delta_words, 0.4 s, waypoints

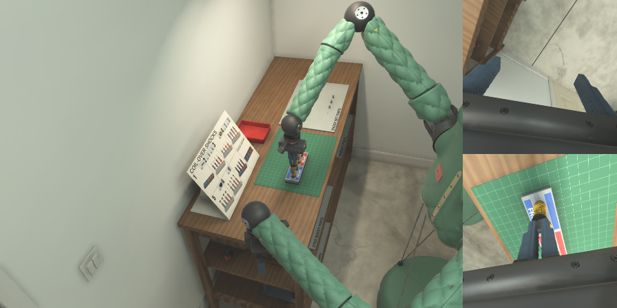R 116 1272 1305, 0 100 0, -91 0 42, 6. L -46 1165 762, 0 100 0, -3 0 -100, 110. Base. Camera 1395, -8 67 73, 99 12 0

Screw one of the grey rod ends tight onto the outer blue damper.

R right 0 tipaway 0 open 24 L right 0 tipaway 0 B500500500
